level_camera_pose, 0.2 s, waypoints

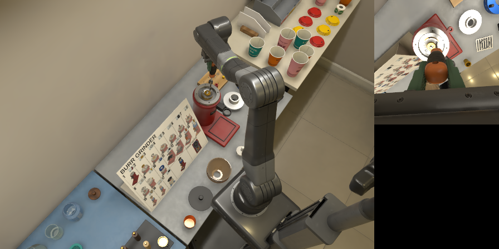R 148 1018 837, 1 100 1, 94 -1 34, 31. Base. Camera 1450, 3 88 47, 100 -3 0
R537755459501600501594499534031 B500500500

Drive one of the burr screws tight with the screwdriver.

R537755459500600500598500481000
